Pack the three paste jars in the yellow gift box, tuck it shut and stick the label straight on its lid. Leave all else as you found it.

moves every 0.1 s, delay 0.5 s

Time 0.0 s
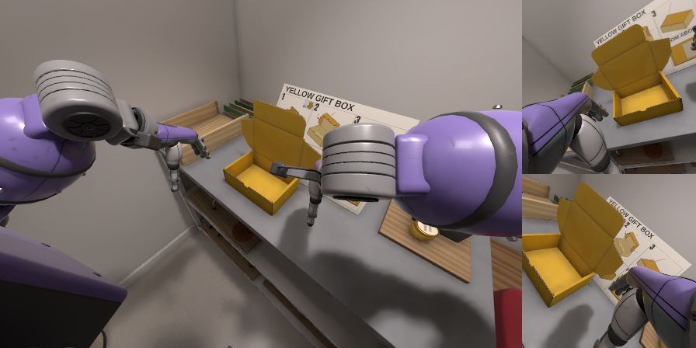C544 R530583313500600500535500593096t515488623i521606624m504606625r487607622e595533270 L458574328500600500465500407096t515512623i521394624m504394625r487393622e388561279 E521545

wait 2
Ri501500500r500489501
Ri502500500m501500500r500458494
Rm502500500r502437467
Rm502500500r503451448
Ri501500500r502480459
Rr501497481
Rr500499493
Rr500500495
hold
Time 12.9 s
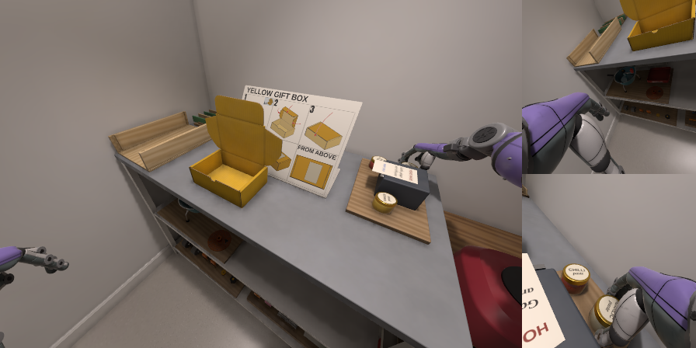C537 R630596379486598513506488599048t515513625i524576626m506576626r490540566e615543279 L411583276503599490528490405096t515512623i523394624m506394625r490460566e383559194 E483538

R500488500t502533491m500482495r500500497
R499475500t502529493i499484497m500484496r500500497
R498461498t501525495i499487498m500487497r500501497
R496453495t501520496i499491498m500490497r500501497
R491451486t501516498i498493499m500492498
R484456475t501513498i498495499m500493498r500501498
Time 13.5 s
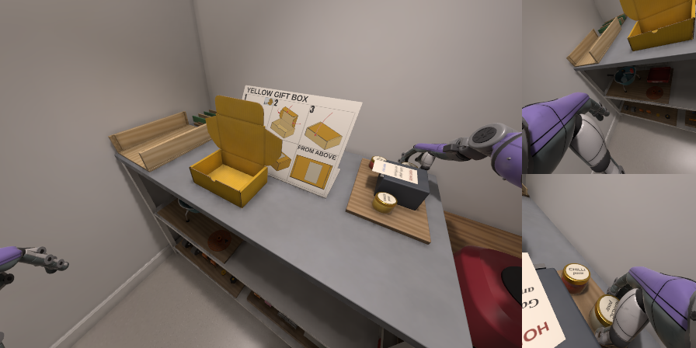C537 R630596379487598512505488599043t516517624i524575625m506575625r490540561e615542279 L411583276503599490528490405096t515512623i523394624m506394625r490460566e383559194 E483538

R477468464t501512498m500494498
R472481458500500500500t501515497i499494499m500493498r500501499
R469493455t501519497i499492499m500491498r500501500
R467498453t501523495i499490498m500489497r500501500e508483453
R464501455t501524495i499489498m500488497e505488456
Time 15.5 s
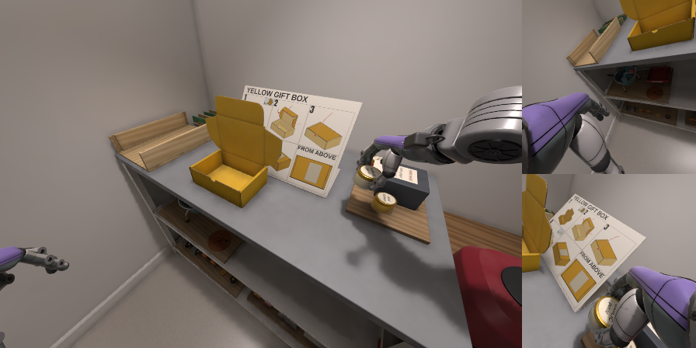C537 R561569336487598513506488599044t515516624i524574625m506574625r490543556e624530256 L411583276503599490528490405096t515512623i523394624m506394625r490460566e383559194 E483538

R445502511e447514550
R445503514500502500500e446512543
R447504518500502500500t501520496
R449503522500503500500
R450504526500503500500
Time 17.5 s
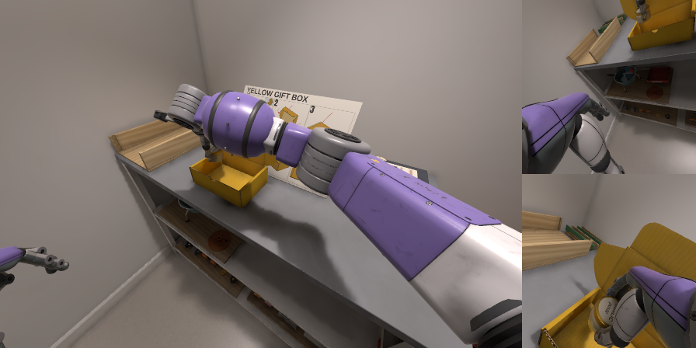C537 R460577378490599514526489596044t515516624i523575625m506575625r490543556e525543314 L411583276503599490528490405096t515512623i523394624m506394625r490460566e383559194 E483538

R500521501
R500530501
R500535500
R500534500
R501530500t500515498i499493499m500492498
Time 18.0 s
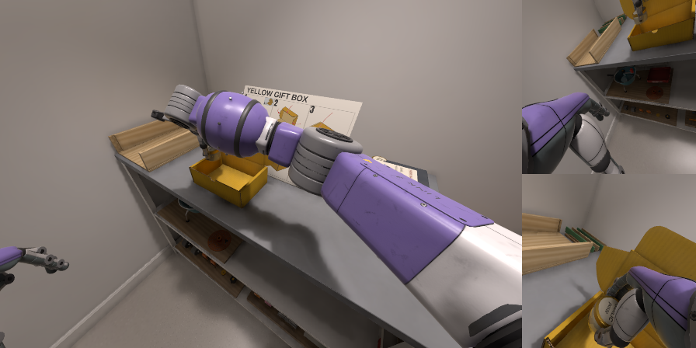C537 R459577379490598515526488596044t515516624i523575625m506575625r490543556e525544314 L411583276503599490528490405096t515512623i523394624m506394625r490460566e383559194 E483538

R501523500t500505500i500498500m500497500
R500516500t500499500i500501500m500501500
R500508499t500499500i500501500m500501500e500501500
R500504499t500498500i500502500m500502500
Rt500498500i500502500m500502500
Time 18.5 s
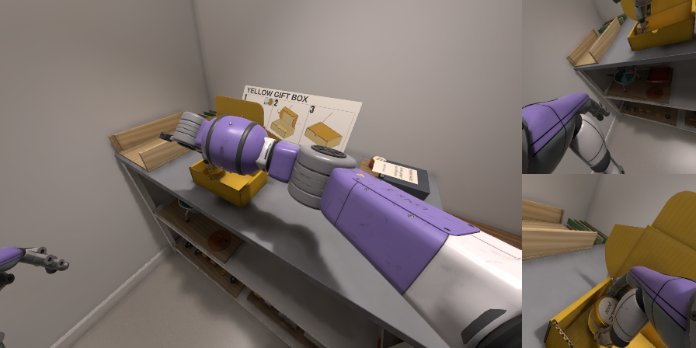C537 R459592379490598515526488596044t515516624i523575625m506575625r490543556e525551312 L411583276503599490528490405096t515512623i523394624m506394625r490460566e383559194 E483538

Rt500495500i500506500m500506500r500499501
Rt500495500i500507500m500507500r500499505
Rt500497500r500497506
Rr500498506
Rr500499505
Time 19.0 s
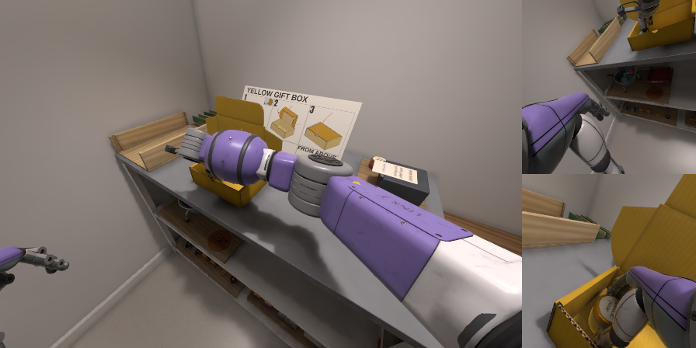C537 R459599379490598515526488596049t515513625i524577626m506577626r490543556e525555312 L411583276503599490528490405096t515512623i523394624m506394625r490460566e383559194 E483538

hold
Rt500501500r500500502
hold
hold
R500488499
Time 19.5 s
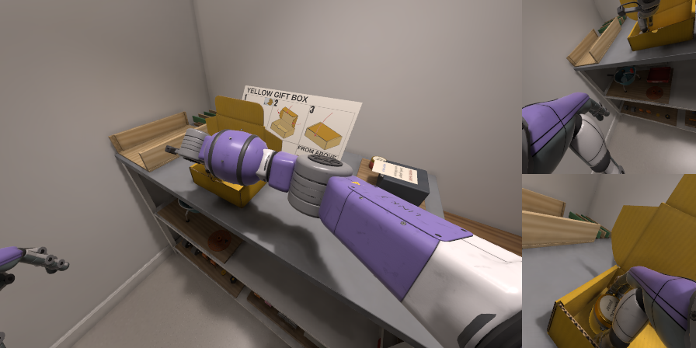C537 R459599379490598515526488596061t515509625i524584626m506584626r490540562e525555312 L411583276503599490528490405096t515512623i523394624m506394625r490460566e383559194 E483538

R499475499
R499462498
R499457496t500497500i500503500m501503500
R505453492t500494500i500506500m501506500e509477506
R513457487e518479508
R525467479
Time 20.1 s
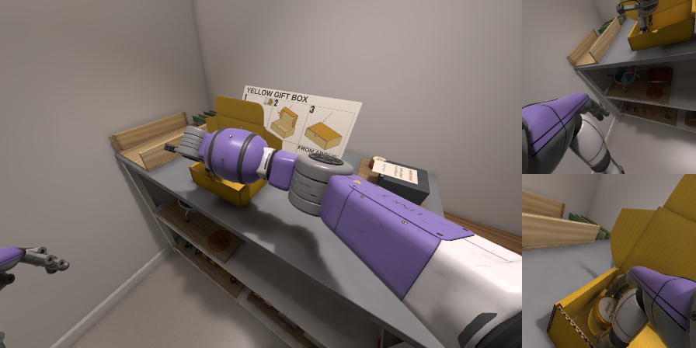C537 R459596379490598515526488596060t515509625i524585626m506585626r490540566e525554312 L411583276503599490528490405096t515512623i523394624m506394625r490460566e383559194 E483538

R535480471
R542491467
R545498466
R547501465
R548501465e550506495
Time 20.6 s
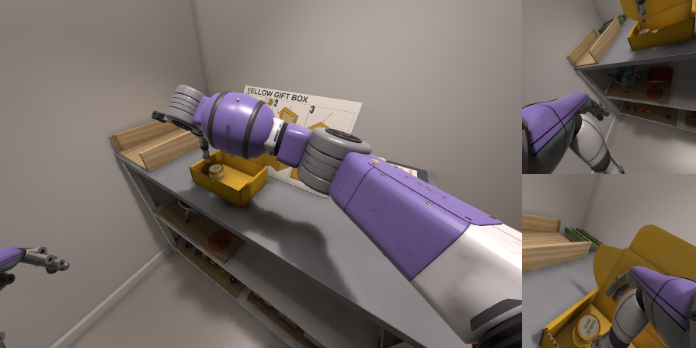C537 R464573373489598516526487596071t515504625i524590626m507590626r490540566e533543316 L411583276503599490528490405096t515512623i523394624m506394625r490460566e383559194 E483538

R548501467499499499500e551496493
R548501469498498499500e554484490
R550501472498496498500e557482484
R552500475497495498500e557488478
R553500479497494498500e557493472
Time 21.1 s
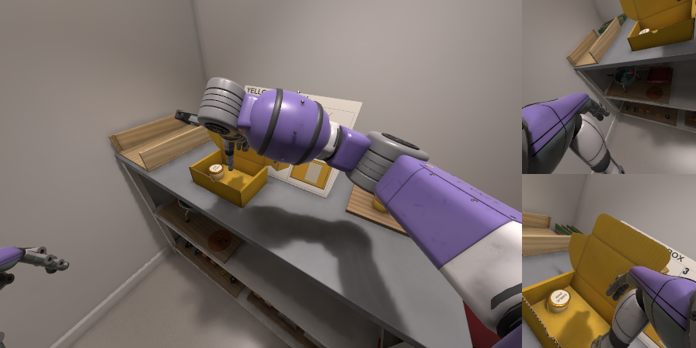C537 R485570357489598516526487596072t515503625i524590626m507590626r490540566e553547316 L411583276503599490528490405096t515512623i523394624m506394625r490460566e383559194 E483538

R555501481497493497500e558495465
R555499485497491497500e558493457
R555499488497489497500e554492449
R556498492497488497500
R557498495497488497500
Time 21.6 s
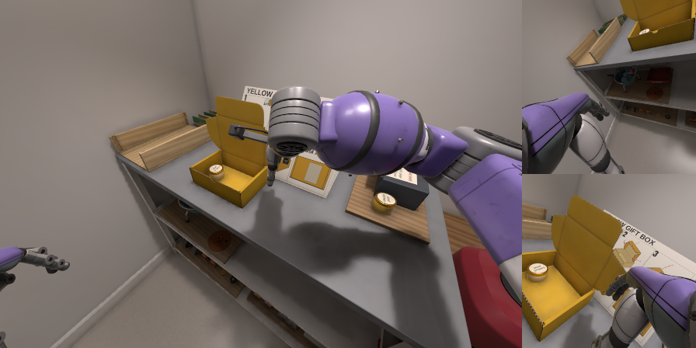C537 R510570343490598514520488597072t515503625i524590626m507590626r490540566e581542310 L411584276503599490528490405096t515512623i523394624m506394625r490460566e383559194 E483538

R557498499496487497500
R557498503497487497500
R556499508497488497500
R555499514498490497500
R552500521498491497500
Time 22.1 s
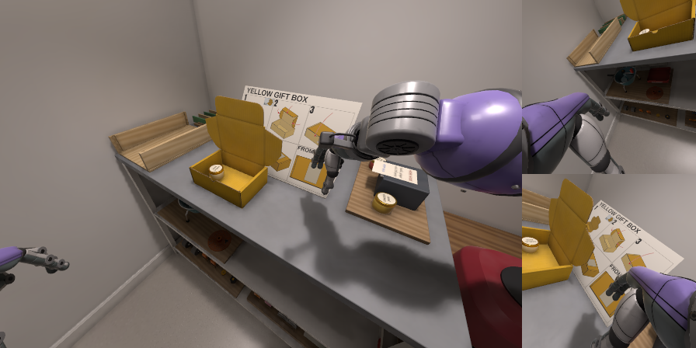C537 R539570336493599508501492600072t515503625i524590626m507590626r490540566e611539286 L411584276503599490528490405096t515512623i523394624m506394625r490460566e383559194 E483538

R550502527498492497500
R546503533499494498500
R541503537499496499500
R538503542500497499500
R534504545
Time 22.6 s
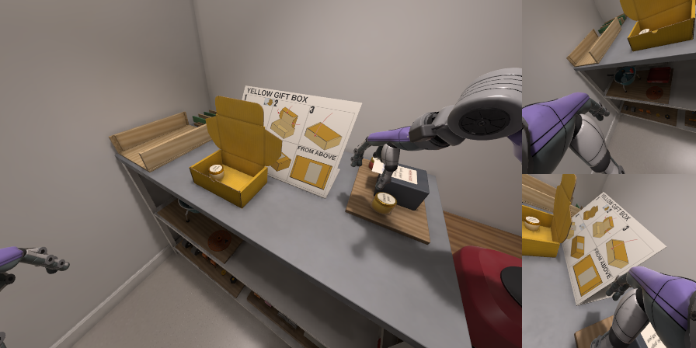C537 R569569340497600502480497598072t515503625i524590626m507590626r490540566e623532259 L411584276503599490528490405096t515512623i523394624m506394625r490460566e383559194 E483538

R531505547
R529505548
R528504549e475506546
R526504546e470501546
R522502539501500498500e468498543
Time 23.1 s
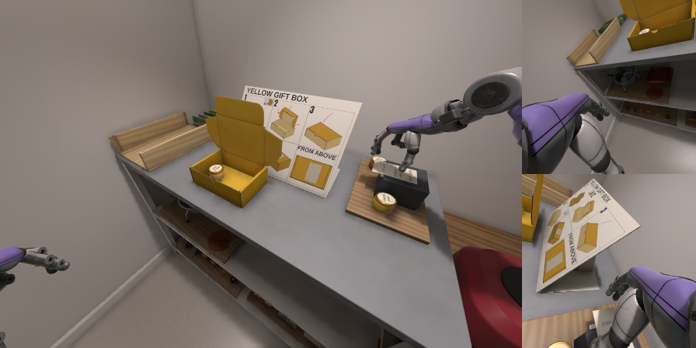C537 R591570359499600500471500596072t515503625i524590626m507590626r490540566e622533265 L411584276503599490528490405096t515512623i523394624m506394625r490460566e383559194 E483538

R517503531e466499539
R509502517e479498523
R502501506
R500499501
hold
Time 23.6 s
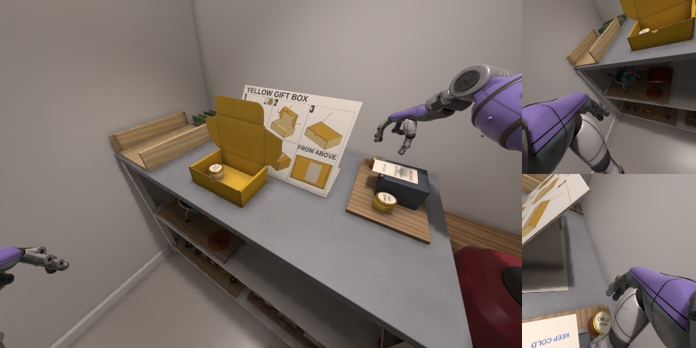C537 R607572385499600500471500596072t515503625i524590626m507590626r490540566e607537291 L411583276503599490528490405096t515512623i523394624m506394625r490460566e383559194 E483538

hold
hold
hold
R500509500
R501519500
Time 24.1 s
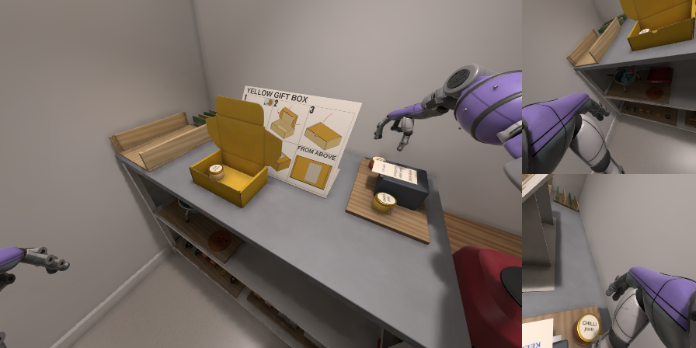C537 R610573389500600500471500596072t515503625i524590626m507590626r490540566e601537297 L411584276503599490528490405096t515512623i523394624m506394625r490460566e383559194 E483538

R501528501
R500532501t500502500i500499500m500498500
R499534500t500504500i500496500m500496500
R500532500t500506500i500494500m500493500
R501528500t500511500i500490500m500489500
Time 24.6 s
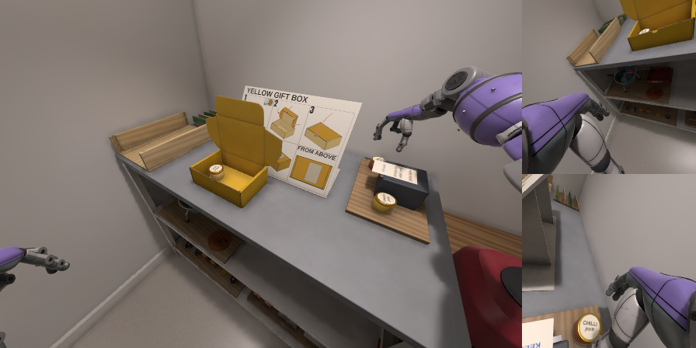C537 R609576389500600500471500596072t515503625i524590626m507590626r490540566e601538296 L411584276503599490528490405096t515512623i523394624m506394625r490460566e383559194 E483538

R500522500t500511500i500489500m500488500
R500512500t500510500i500489500m500494500
R500504500t500498500i500495500m500495500
Rt500505499i499497499m500495498
Rt501521496i499490498m499488496r500500498
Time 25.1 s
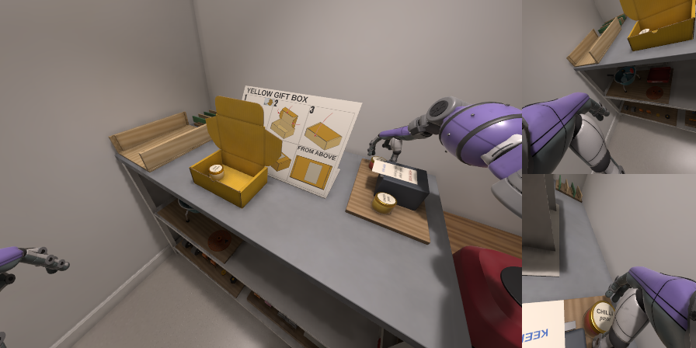C537 R610592389500600500471500596062t515508625i524585626m507585626r490540566e602544296 L411584276503599490528490405096t515512623i523394624m506394625r490460566e383559194 E483538

Rt503536490i498484496m499483494r500500497
Rt503537489i498483496m499483494r500500497
R500499500t503535490i498482496m500482494r500500497
R500489500t503532491i499483496m500483495r500500497
R500476500t502529493i499485497m500484496r500500497
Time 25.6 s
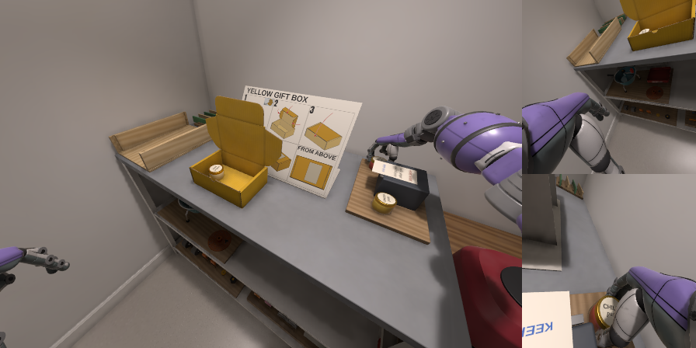C537 R610596389500600500471500596045t515515624i524575625m506575625r490540565e601547296 L411584276503599490528490405096t515512623i523394624m506394625r490460566e383559194 E483538

R499460498t502525495i499487498m500487497r500501497
R496452495t501521496i498489498m500488497r500501497
R490450486t501517497i498491498m500490497e517482484
R484457475t501515498i499493499m500492498r500501498e525484474
R477469463t501514498
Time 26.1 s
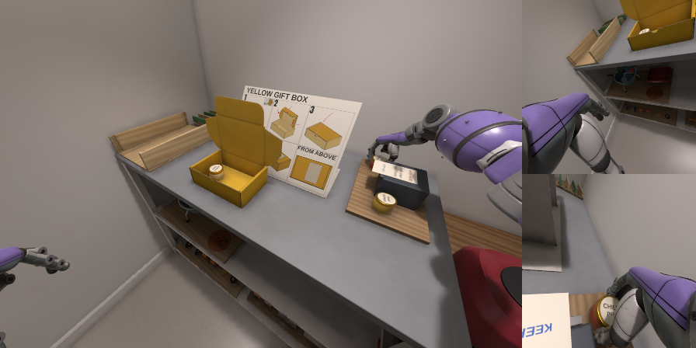C537 R610594389500600500471500596043t515517624i524575625m506575625r490540560e601546295 L411584276503599490528490405096t515512623i523394624m506394625r490460566e383559194 E483538

R473482457t501518497m500491498r500501499
R469493453t501520497i499491499r500501499
R466498454t501520496m500490497
R462500455
R460501460t502519497
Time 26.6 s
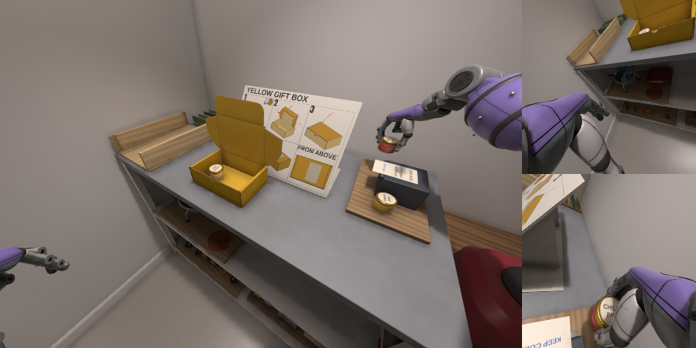C537 R605571382501600501471499596045t515515624i524575625m506575626r490542557e608538289 L411583276503599490528490405096t515512623i523394624m506394625r490460566e383559194 E483538

R456501465
R452501469
R449501476t501518497
R447502482
R445502487
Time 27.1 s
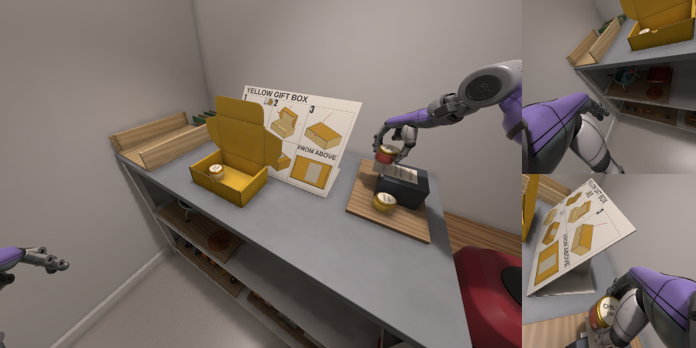C537 R588568359501600501471499596044t515516624i524575626m507575626r490543555e620534269 L411583276503599490528490405096t515512623i523394624m506394625r490460566e383559194 E483538

R444502490
R443502492e481507539
R444502493e475506541
R445501496
R443503497499501501500
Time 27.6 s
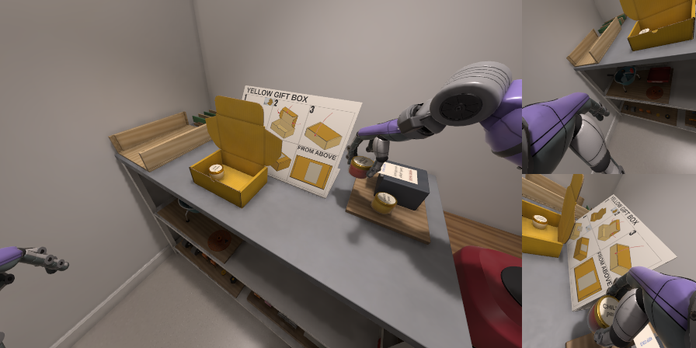C537 R562569345501600501471500596044t515515624i524575626m507575626r490543555e621534267 L411583276503599490528490405096t515512623i523394624m506394625r490460566e383559194 E483538

R444503502499503500500
R443503506500504500500
R446504512500506500500
R447504516500507500500e447502533
R449505522501509500500e445500528
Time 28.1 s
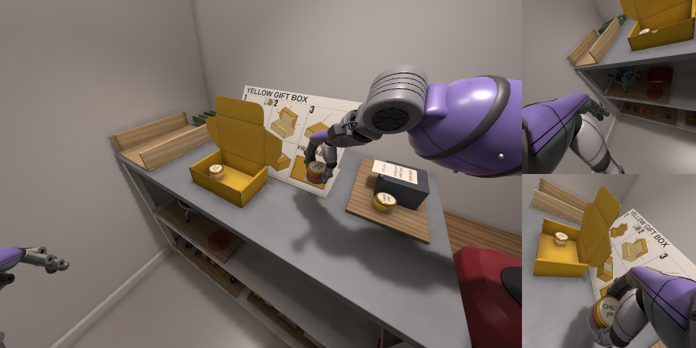C537 R530570342500600500472500596044t515515624i524575626m507575626r490543555e606540292 L411584276503599490528490405096t515512623i523394624m506394625r490460566e383559194 E483538

R451505526501510500500e443500523
R453506530500511501500e442501518
R456506533501512501500e443499513
R459506535501513500500e444497508
R461507534501512500500e445496504
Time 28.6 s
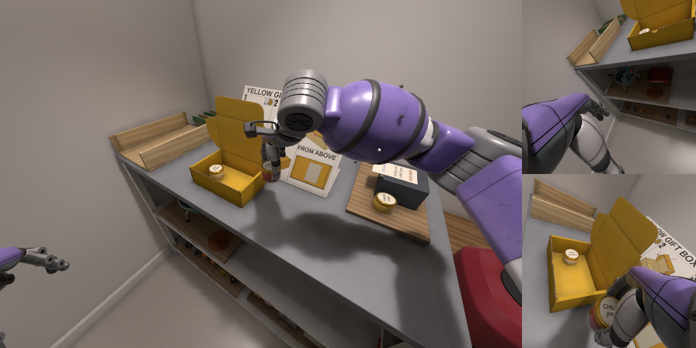C537 R501572348500600500483501599044t515515624i524575626m507575626r490543555e578542311 L411584276503599490528490405096t515512623i523394624m506394625r490460566e383559194 E483538

R467505529501510500500
R476504522501508500500
R488501513
R496501506501502501500
hold
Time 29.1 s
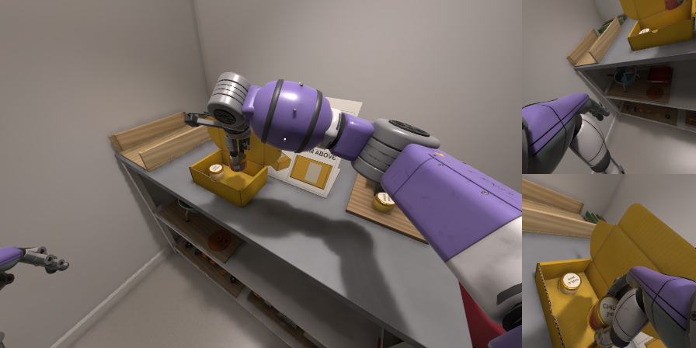C537 R480575363500600499503501600044t515515624i524575626m507575626r490543555e554542317 L411583276503599490528490405096t515512623i523394624m506394625r490460566e383559194 E483538

hold
Rt502518497m499491498
hold
R500505500
R500515500
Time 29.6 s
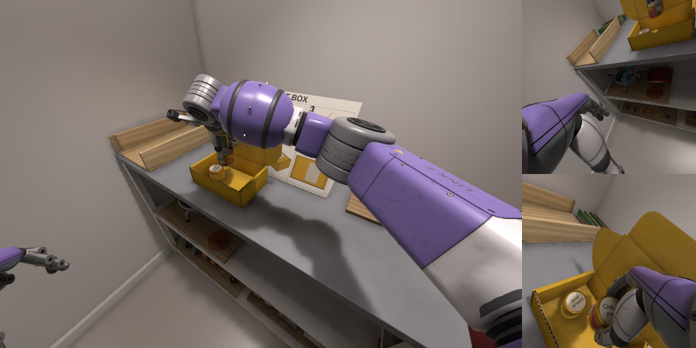C537 R471577371500600499512501599044t515515624i524575626m507575626r490543555e537540317 L411584276503599490528490405096t515512623i523394624m506394625r490460566e383559194 E483538

R500526500
R500532500
R500534500
R500532500
R500527499t501509499i499496499m500496499e500510499
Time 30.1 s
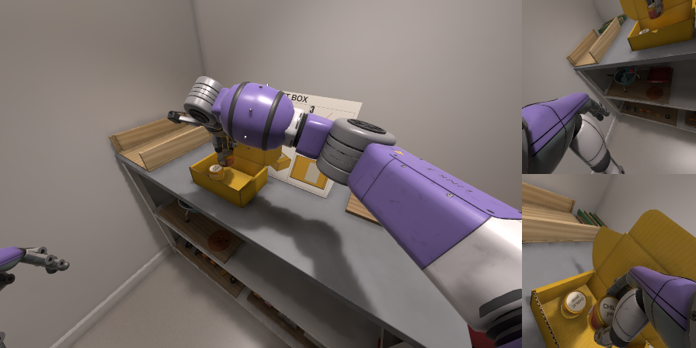C537 R471579371500600500512500599044t516515624i524575626m506575626r490543555e538541317 L411584276503599490528490405096t515512623i523394624m506394625r490460566e383559194 E483538

R500520499t499500500i500499500m500499500
R501511500t500499500i500501500m500501500
R501505500t500499500i500502500m500502500
Rt500499500i500503500m500503500
Rt500498500i500503500m500503500
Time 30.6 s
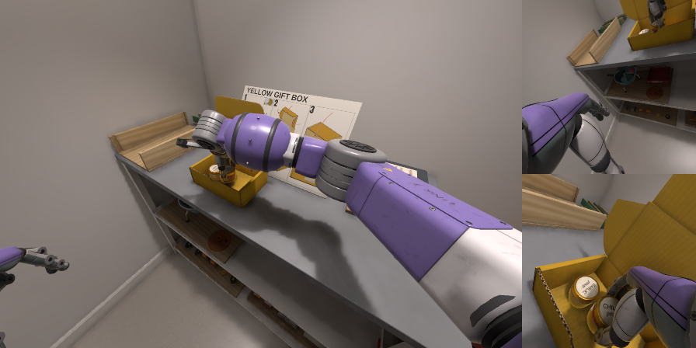C537 R471595371500600500512500599044t516515624i524575626m506575626r490543555e538550316 L411584276503599490528490405096t515512623i523394624m506394625r490460566e383559194 E483538

Rt500493500i500508500m500508500r500499504
Rt500494500r500499505
Rt500498500i500504500r500499505
Rt500502500r500499505
Rr500499505
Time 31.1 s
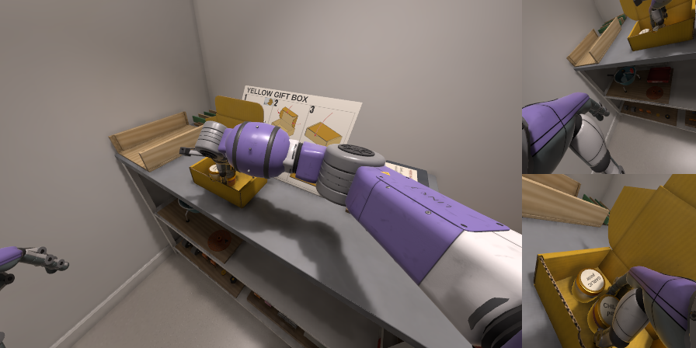C537 R472599371500600500512500599051t516512625i524578626m506578626r490543555e538552315 L411583276503599490528490405096t515512623i523394624m506394625r490460566e383559194 E483538

Rr500499504
hold
hold
R499488500
R499475499
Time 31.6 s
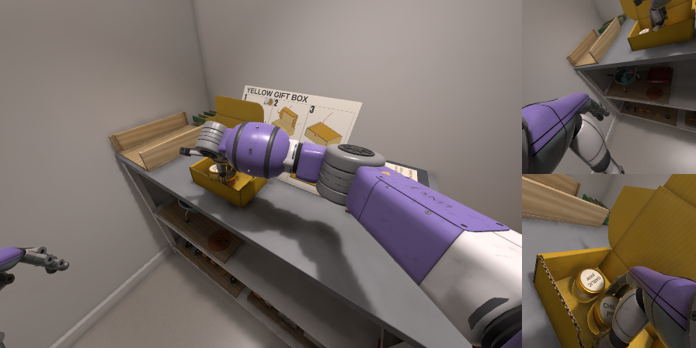C537 R472599371500600500512500599061t516508625i524585626m506585626r490541563e538552315 L411583276503599490528490405096t515512623i523394624m506394625r490460566e383559194 E483538

R498463498
R500459496t499497500i500503500m500503500
R504455492t499494500i500506500m500506500
R511456488e513478503
R522467480m500503499e526484503
R533479472e536492502
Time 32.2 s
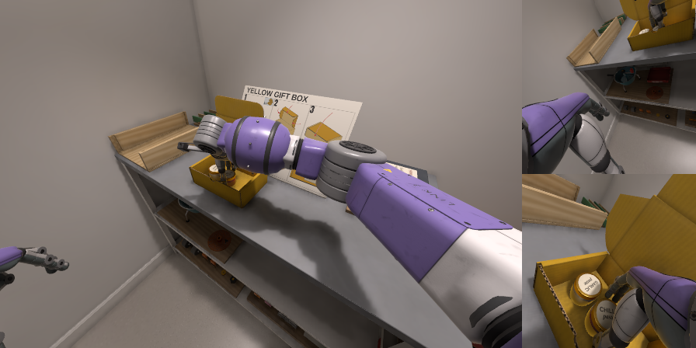C537 R471592370500600500512500599061t516509625i524585626m506585626r490540566e538548316 L411583276503599490528490405096t515512623i523394624m506394625r490460566e383559194 E483538

R541490468
R544496466
R545501467499499499500
R546501469499497499500e551494489
R549501472499494499500e557490483
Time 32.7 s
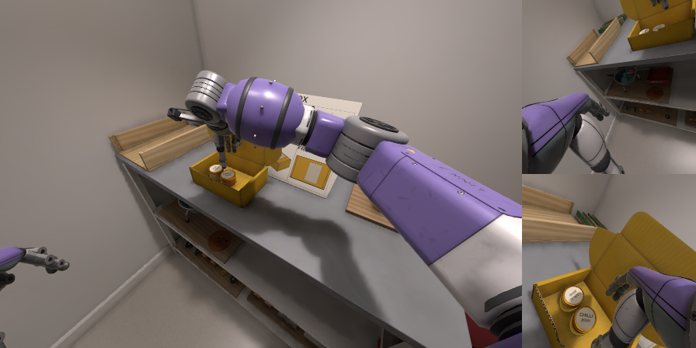C537 R476573365500600500512500599072t515504625i524590626m506590626r490540566e544540317 L411584276503599490528490405096t515512623i523394624m506394625r490460566e383559194 E483538

R551502476499491498500e559495477
R552502481500487498500e560499470
R553503485500484498500e564499461
R550502489500482498500e558500456
R548501493500481498500e550499453
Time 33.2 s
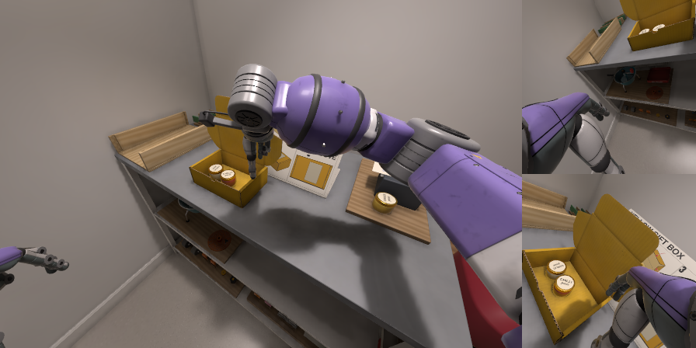C537 R498570348500600501510499599072t515503625i524591626m506591625r490540566e569540314 L411583276503599490528490405096t515512623i523394624m506394625r490460566e383559194 E483538

R545502497500481498500
R543501500501481498500
R540501501501481498500
R540502501501481498500
R541502501501481498500
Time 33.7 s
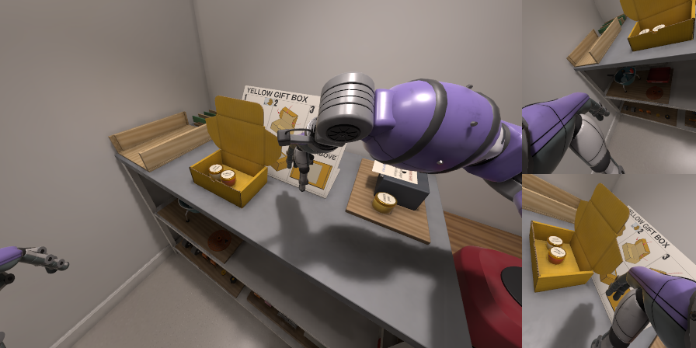C537 R527571339503600503482498598072t515503625i524591626m506591625r490540566e605539293 L411583276503599490528490405096t515512623i523394624m506394625r490460566e383559194 E483538

R542501500501481498500
R540501500501481498500
R540501501501481498500
R541501501501480498500
R540502501501481498500
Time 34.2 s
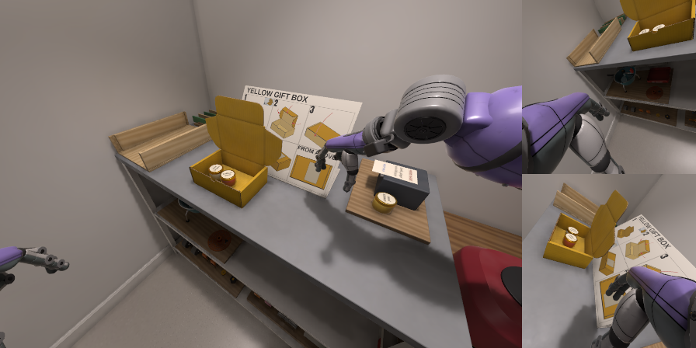C537 R547572339505600505453498588072t515503625i524591626m506591625r490540566e618536274 L411583276503599490528490405096t515512623i523394624m506394625r490460566e383559194 E483538

R540502500501481498500
R539502500501481498500
R534501500501483498500
R527501501501486498500
R515501501
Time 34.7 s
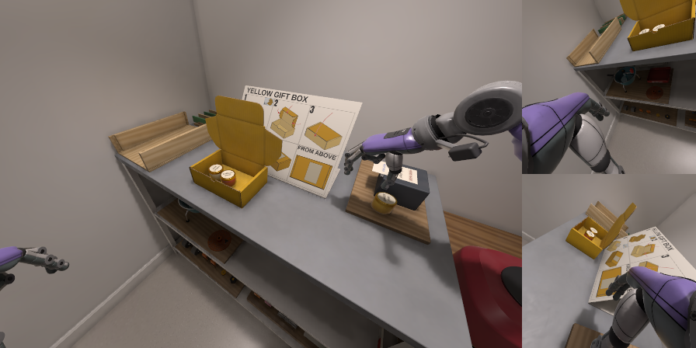C537 R568572339506599509426498567072t515503625i524591626m506591625r490540566e624532258 L411583276503599490528490405096t515512623i523394624m506394625r490460566e383559194 E483538

R505500500500497499500
hold
hold
R500509501
R500519501e501505500
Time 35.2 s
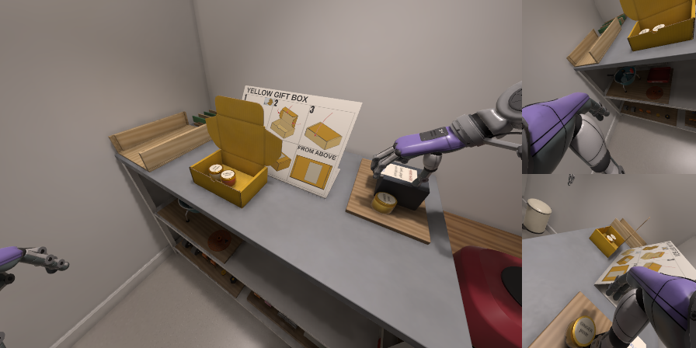C537 R587573339505599513409499541072t515503625i524591626m506591625r490540566e624531255 L411583276503599490528490405096t515512623i523394624m506394625r490460566e383559194 E483538

R500529500
R500532501t500502500i500499500m500497501
R500535500t500504500i500497500m500496501
R500532500t500506500i500494500m500493500
R500528499t500511500i500490500m500490500
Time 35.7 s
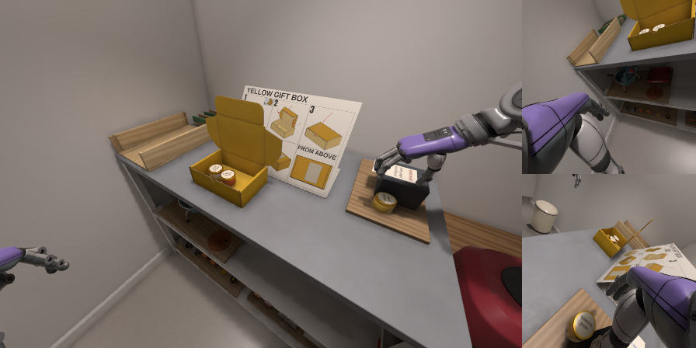C537 R588575340505599513408500539072t515503625i524591626m506591625r490540566e624532256 L411583276503599490528490405096t515512623i523394624m506394625r490460566e383559194 E483538

R501522500t500510500i500490500m500488500
R500513500t500510500i500489500m500493500
Rt500503500i500494500m500494500
Rt501504499i499497499m500496499
Rt502520496i498490498m500490497r500500498
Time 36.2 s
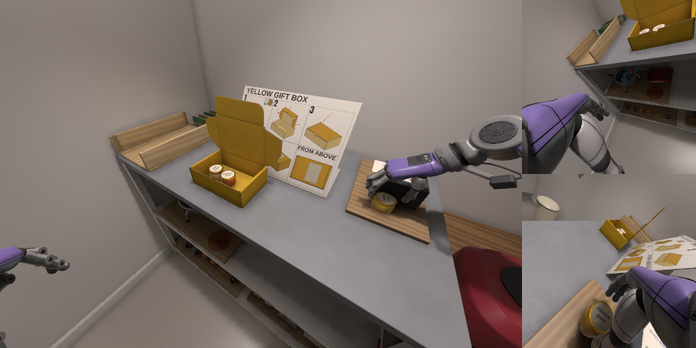C537 R588590340505599513408500539065t515507625i524587626m506586626r490540566e624533256 L411584276503599490528490405096t515512623i523394624m506394625r490460566e383559194 E483538

Rt503535490i498483496m500484494r500500497
Rt504536489i498482496m500483494r500500497
R500499500t504534490i498481496m500482494r500500497
R500489500t503531492i498483497m500483495r500500497
R500476500t503528493i499484497m499485496
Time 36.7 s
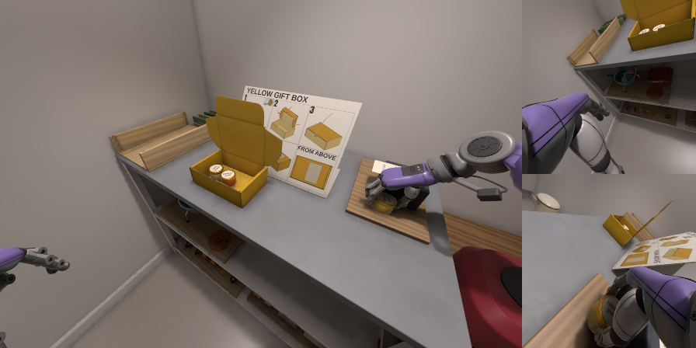C537 R588596340505599513408500539046t515515624i524577626m506576626r490540565e624534257 L411584276503599490528490405096t515512623i523394624m506394625r490460566e383559194 E483538

R498462500t502524495i499486498m499487497r500501497
R494455500t501520496i499489498m500489497
R484453500t501517497i499490499m500491498r500501497
R472457500t501515498i499492499m500492498r500501498
R459470499t501514498
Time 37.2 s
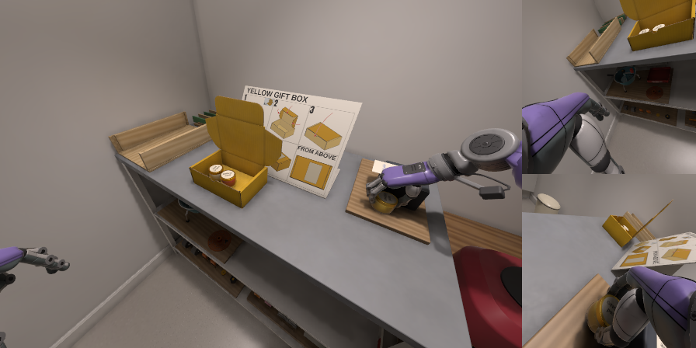C537 R588592340505599513408500539044t515517624i524576625m506575625r490540560e624533256 L411584276503599490528490405096t515512623i523394624m506394625r490460566e383559194 E483538

R450482499r500501499
R446493499t501517497r500501499
R445499499t501518496i499491498m500491497
R444501498t501519496
R444501498t501520496i499490498m500490497
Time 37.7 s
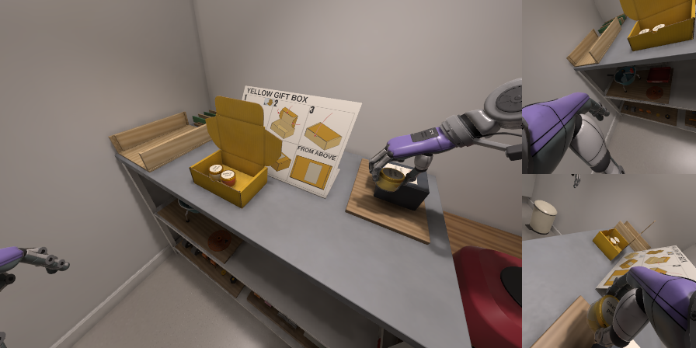C537 R580572340505599513408500539045t515516625i524576626m506575626r490542557e624532257 L411584276503599490528490405096t515512623i523394624m506394625r490460566e383559194 E483538

R445501499t501523496i499489498m500489497
R446502499500501500500t501524495i499488498e479507537
R445502500500502500500e474504539
R445502501500504501500e473503537
R444502502500506501500
